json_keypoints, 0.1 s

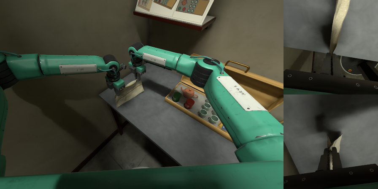R 718 -4 117, 0 0 -100, -69 -72 0, 8. L 586 122 117, -1 0 -100, -69 -72 1, 2. Base. Head -3 49. Camera 131 -3 620, 66 -3 -75, -5 -100 0
{"right": {"points": [717.3, -3.4, 237.4, 727.2, 6.4, 117.4, 707.8, -13.7, 117.4]}, "left": {"points": [587.6, 121.8, 237.0, 578.7, 113.9, 117.1, 594.1, 130.1, 117.0]}, "base": [0.0, 0.0, 0.000], "head": [-0.050, 0.849]}

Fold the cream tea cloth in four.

{"right": {"points": [717.6, -2.9, 250.7, 726.5, 6.0, 130.7, 708.6, -12.5, 130.7]}, "left": {"points": [587.7, 120.9, 249.4, 578.4, 113.0, 129.5, 594.3, 129.6, 129.4]}, "base": [0.0, -0.1, 0.001]}
